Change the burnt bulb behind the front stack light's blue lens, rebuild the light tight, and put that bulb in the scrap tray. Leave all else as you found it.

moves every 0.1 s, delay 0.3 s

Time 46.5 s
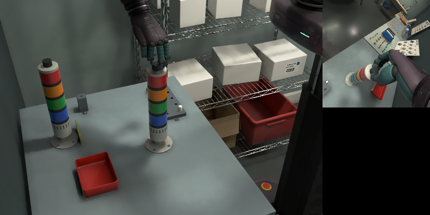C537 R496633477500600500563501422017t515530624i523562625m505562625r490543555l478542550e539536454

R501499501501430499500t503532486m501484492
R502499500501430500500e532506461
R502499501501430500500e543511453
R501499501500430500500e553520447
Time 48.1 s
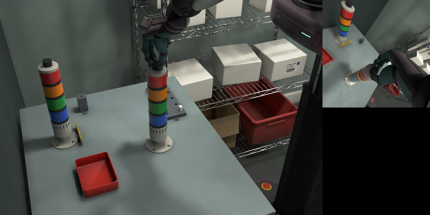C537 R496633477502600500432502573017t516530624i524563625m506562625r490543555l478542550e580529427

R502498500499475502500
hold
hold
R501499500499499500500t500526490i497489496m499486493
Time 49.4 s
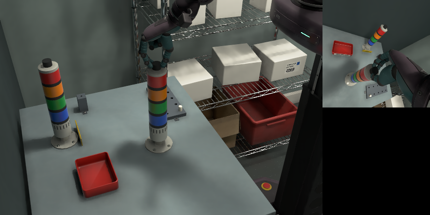C537 R497633477500600501401500516017t515530624i524563625m506562625r490543555l478542550e564503465

R501499501500506500500t500495500i500505500m500506500r500500501
R501500501500512500500t500492500i500508500m500509500r500499502l500499501
R501500502500519500500t500495500i500504500m500507500r500498506l501498505
R501501502500529500500m501503499r500499504l501497505
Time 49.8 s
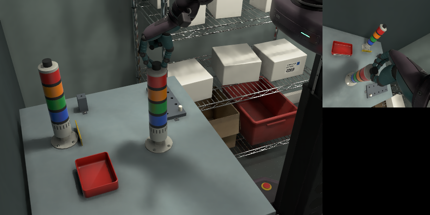C537 R497633477500600500402500519023t515528624i523566625m506565626r490543555l478542550e564503465

R501500501500536500500r500499506l501498506
R500498499500544501500m500499500r500499505e547579403
R499496498501550501500r500499505l500500503
R499496498501555501500r500500502
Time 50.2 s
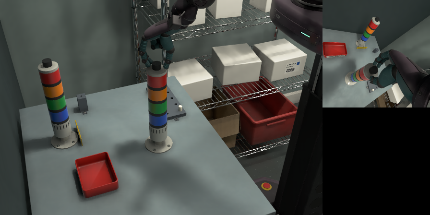C537 R497633477501600500409501542035t515522624i523571625m506572625r490541560l478539555e569508451

R499497499501561501500r500500501l500500502
R500498501501566500500
R500499503501569500500
R501499503501570499500
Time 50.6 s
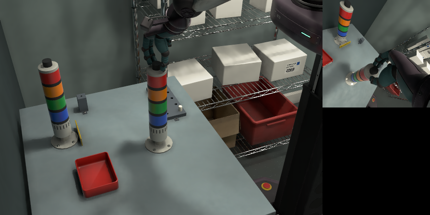C537 R497633476500600499446501584034t515522624i523571625m506572625r490540565l478539558e583536422

R501500503501570499500
R501499503500570499500
R501500504500570499500
R501499504499570499500
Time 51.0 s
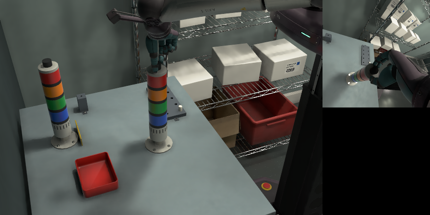C537 R496633476499600499521501598034t515522624i523571625m506572625r490540566l478539560e576556418

R502500504499571498500e445489543
R501499504499571499500e449468551
R501499503499570499500e456454556
R501498503499570499500e466454554
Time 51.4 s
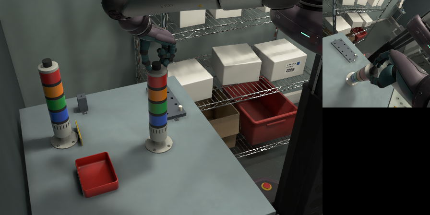C537 R496633476498600500585501553034t515522624i523571625m506572625r490540566l478539560e557560426

R501498502498570499500
R501498502499570500500
R500498501499570500500
R501498501499570500500
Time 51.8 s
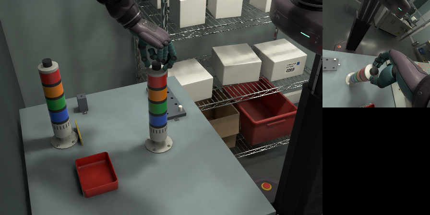C537 R497633477499600501597501475034t515522624i523571625m506572625r490540566l478539560e543548442

R501499502499570500500
R501499502499570501500
R501499502499570501500e519477492
R501499502500570501500
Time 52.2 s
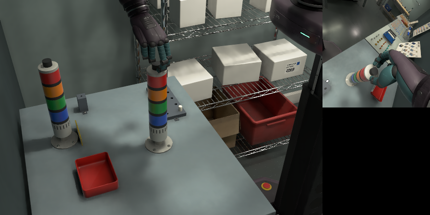C537 R497633476500600501549501413034t515522624i523571625m506572625r490540566l478539560e540540450

R501499502500570500500
R501499502500570500500e539480475
R502499502500570500500
R502500502500570501500
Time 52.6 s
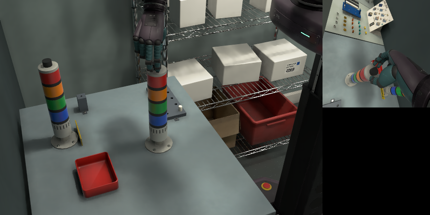C537 R496633476500600500471500404034t515522624i523571625m506572625r490540566l478539560e545533449

R502499502501570501500e555486470
R503500502501568500500
R503500502501562500500
R502500502501557500500
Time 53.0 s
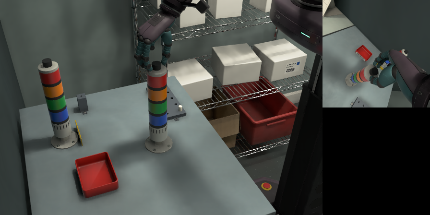C537 R496633476501600499411500454034t515522624i523571625m506572625r490540566l478539560e559526441

R500499502502554501500
R498497502502553502500e488459553
R498496501502553502500
R501497500501557500500
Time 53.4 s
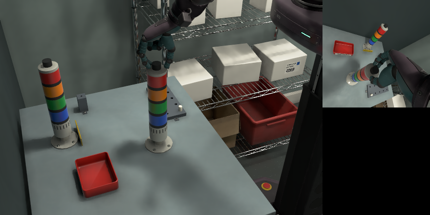C537 R497633477501600499403502524034t515522624i523571625m506572625r490540566l478539560e572518438

R503498499500562499500
R503499499500566498500
R503500499499568498500
R502501499499569498500
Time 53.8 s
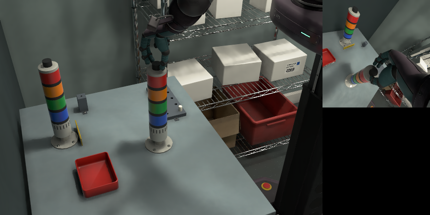C537 R496632477498600500437499578034t515522624i523571625m506571625r490540566l478539560e568508452

R502500499499568499500e462530504
R501500500500561499500
R500499501500551499500
R500500501499534499500
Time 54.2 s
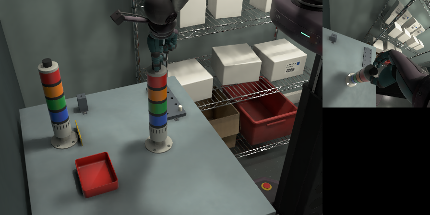C537 R497633477499600500510500599034t515522624i523571625m506571625r490540566l478539560e558515453

R500499501499518499500
hold
hold
R500500502
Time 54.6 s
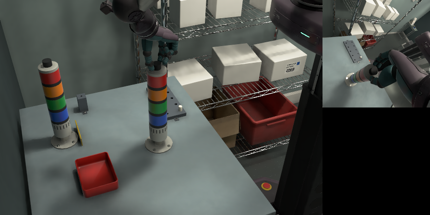C537 R497633476499600500561500579034t515522624i523571625m506571625r490540566l478539560e549522455

hold
hold
hold
R500499502
hold
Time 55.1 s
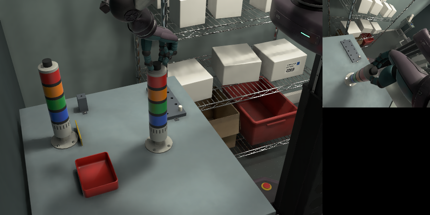C537 R497633477500600500563500577034t515522624i523571625m506571625r490540566l478539560e548523455

hold
Rt500510500i500490500m500489500
R500500502t501503500i500499500m500498500
R500500502500499501500t501511498i500495499m500495498r500500498l501501498
Rt500499500i500495500m500495500r500500501l501500500
R501500501500496500500i500496500m500495500r500500501
R502500501500493500500i500497501
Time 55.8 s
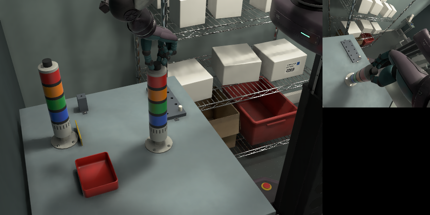C537 R496633477500600500563500577024t515527624i524566625m506565626r490540566l478539560e547523455

R501500501500485500500t501505499i500499499
R501500501500477500500t501514496i499495498m500495497r500500497l500500498
R501499501500465500500t502522494i499491497m500491496
R501499501500454500500t501522493i499490497m500490495r500500497l501500497
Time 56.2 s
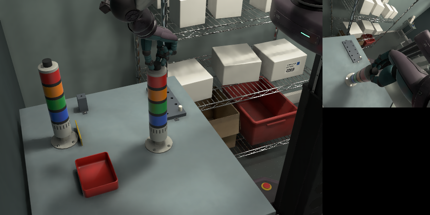C537 R496633477500600500560500580022t515526624i524563625m506563626r490540566l479539560e548523455

R501499502500444500500m500490496r500500497l501501497e528476497
R501499502500438500500i498490497r500500497
R501498502500434500500r500500497l500500498
R500498502501432500500t501522493r500500497l500500498
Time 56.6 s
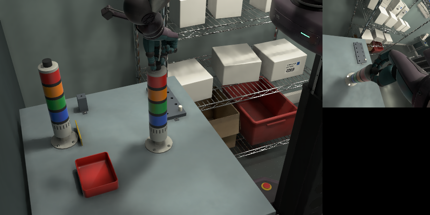C537 R496633477500600500529500596018t516529624i524562625m506562625r490540563l479539558e554518453

R500498502501432501500
R501499501500433501500i499492497r500501497l500501498
R502500502500437500500
R503500502500441499500e518529455
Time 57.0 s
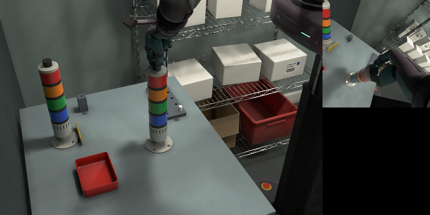C537 R496633477500600500457500590018t516528624i523561625m506561625r490540560l479539555e563510453

R502499501500442499500r499501499l500501498
R501498502500439500500
R501498502500435501500
R501499502500432502500t499521493i498490497r500501499e455523512
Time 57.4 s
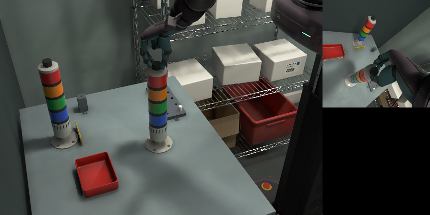C537 R496633477500600500407500538018t516529624i524562625m506561625r490541557l479540553e572512445

R501499502499431501500
R501499502499431501500e450520527
R500499503499431500500
R500499503499431500500
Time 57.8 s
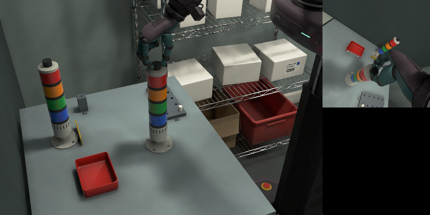C537 R496633477501600501406501467018t516529624i524562625m506562625r490542557l478541551e564521441

R500499503499431499500e464524521
R500499503499432499500
R500499502500432499500
R500499502500431500500
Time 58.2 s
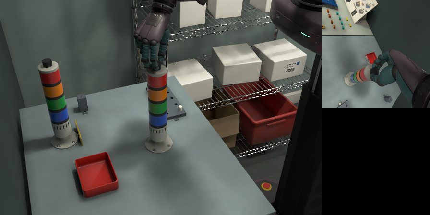C537 R496633476499600501458501409018t516529624i524562625m506562625r490542556l478541551e549527449

R500499502500431500500
R500499502500431499500e493524492
R500499502500432499500
R500499502500432499500
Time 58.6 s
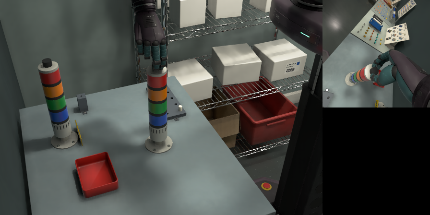C537 R496633477499600501535501406018t515529624i524562625m506562625r490542556l478541551e541535453

R500499502500432500500
R501499501500432500500e520511469
R501499501501431500500
R501499501501431500500t500515496i499493498m500492497r500501499l500501500
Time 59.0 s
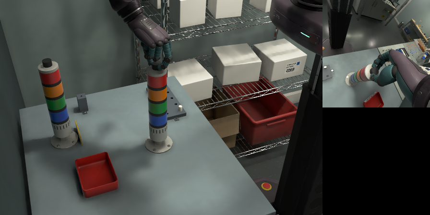C537 R496633477499600500591501459018t515529624i524562625m506563625r490542556l478541551e540542450

R501499501501431500500t500516495m500491496e542506459
R501499501500432499500t501519494i498492497m500490496e552518452
R501499501501432499500t501521493i498491497m499489496e559522451
R501499501501431500500e563518457
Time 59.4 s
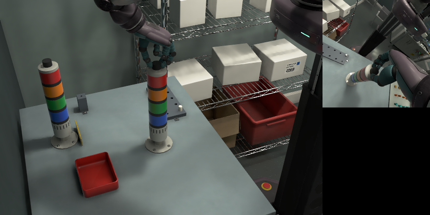C537 R496633477499600500593501537018t515529624i524562625m506562625r490542556l478541551e548543439

R501499501501431501500e563512465
R501498501501431501500
R501498502501431501500
R501499502501432501500
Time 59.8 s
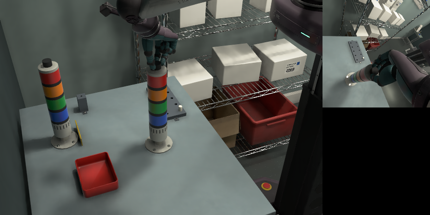C537 R496633477500600499539501592018t515529624i523562625m506562625r490543556l478542551e566548424

R502499503500434501500
R502499503500439501500
R502500503500444501500
R502500503500450501500
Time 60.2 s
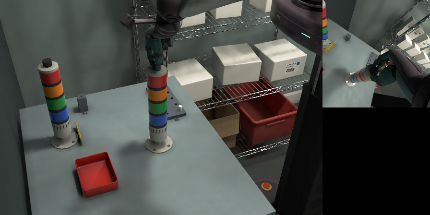C537 R496633477501600500462501592018t515529624i524562625m505562625r490543556l478542551e581541421

R502499502500455501500
R502498501499467501500t497521493m500492496
R501498501499481502500
hold
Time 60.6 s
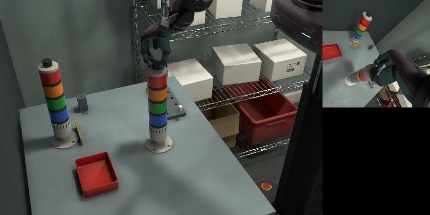C537 R496633477501600501412501548017t517529624i524562625m505561625r490543556l478542551e573514442

R501498502499498501500
hold
hold
hold
